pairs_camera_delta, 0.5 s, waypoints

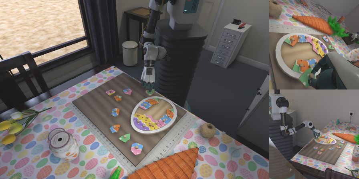R 94 -3 935, -1 74 68, -11 67 -73, 1, tips 15 35 125, 16 59 125, 6 44 70, -10 41 62, -22 39 56. Base. Camera 723, 0 -74 -67

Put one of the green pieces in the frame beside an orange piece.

position x=+70 y=+35 z=-37 rotation rx=-0.1 ry=-28.7 rz=-26.5 grip=-1 thumb thumb_x=+0 thumb_y=+4 thumb_z=-1 index index_x=+0 index_y=-4 index_z=-1 middle middle_x=+0 middle_y=+0 middle_z=+0 ring ring_x=+0 ring_y=+0 ring_z=+0 little little_x=+0 little_y=+0 little_z=+0 | base forward=+0 left=+0 turn_left=+0.0
